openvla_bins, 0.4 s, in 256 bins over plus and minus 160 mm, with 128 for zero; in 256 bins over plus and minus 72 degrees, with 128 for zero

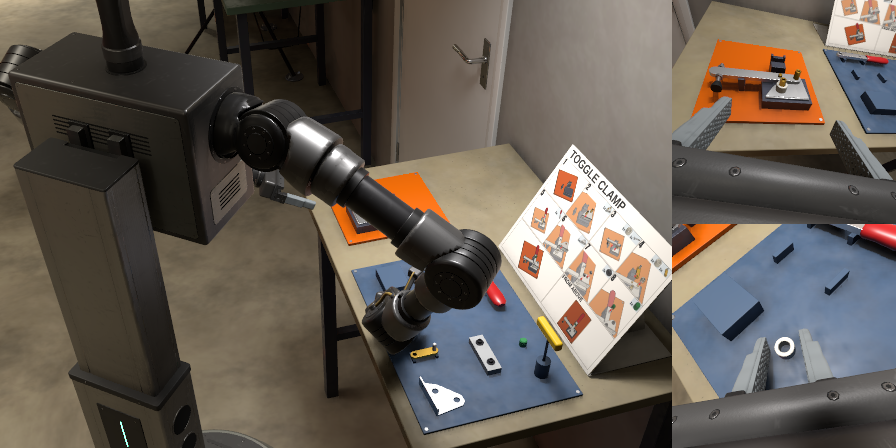R 163 178 1713, 28 5 96, 94 20 -29, 34. L -65 -83 1920, 92 27 28, 6 62 -79, 110. Camera 2086, -2 -79 -62

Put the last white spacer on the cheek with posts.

128 128 128 128 128 128 22 128 128 128 128 128 128 255
